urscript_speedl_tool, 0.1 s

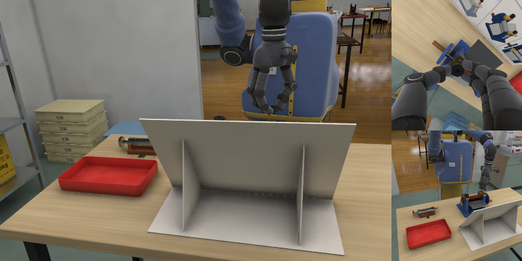R 195 290 862, 0 100 -1, -93 0 -37, 20, tips 0 -23 176, 15 20 178, -15 20 178. Camera 492, -3 38 93, 100 7 0

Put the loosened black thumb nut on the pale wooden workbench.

speedl(in_tool([-0.111, -0.049, -0.003, 0.01, 0.01, 1.83]), a=5)
rq_move(246)
set_thumb([0.000, 0.000, 0.000])
set_index([0.000, 0.000, 0.000])
set_middle([0.000, 0.000, 0.000])
